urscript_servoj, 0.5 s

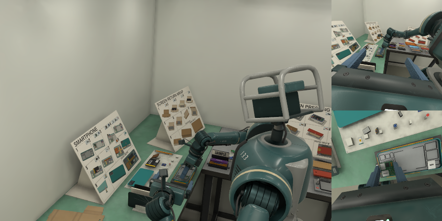R joints 25 63 -34 128 -125 84 50, 403 -268 51, 34 8 -94, 0 -100 -9, 37. L joints 11 31 4 128 -69 76 -47, 346 109 255, 5 -99 -10, -99 -4 -10, 110. Torso joints 378. Base. Camera 67 1150 936, 28 -89 -36, -94 -32 6
servoj([0.4288, 1.0966, -0.5919, 2.2415, -2.1867, 1.4607, 0.8814]) # right
rq_move(169) # right
servoj([0.1986, 0.5383, 0.0618, 2.2361, -1.2103, 1.3296, -0.8238]) # left
rq_move(0) # left
set_torso([0.378])
set_base([0.000, 0.000, 0.0000])

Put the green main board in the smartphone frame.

servoj([0.4214, 1.0956, -0.5970, 2.2324, -2.1930, 1.4464, 0.8676]) # right
rq_move(177) # right
set_base([0.000, 0.000, 0.0001])
